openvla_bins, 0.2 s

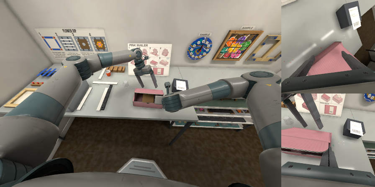R 155 41 666, 8 1 100, 99 8 -8, 2. L 67 -60 745, 39 75 53, 78 5 -63, 116. Base. Camera 1415, 0 -67 -75

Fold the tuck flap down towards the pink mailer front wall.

128 128 128 128 128 128 0 134 138 132 126 129 129 231 128 128 128
